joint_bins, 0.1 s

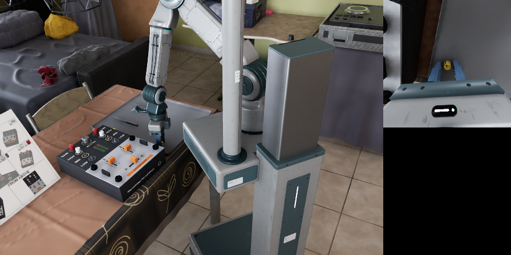R joints -26 48 25 130 -78 19 -118, 301 274 24, 0 0 -100, 85 -53 0, 29. Torso joints 548. Base. Camera -800 528 842, 78 -28 -56, -37 -93 -6

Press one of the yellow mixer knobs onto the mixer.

128 128 128 128 128 128 128 68 128 128 128 128
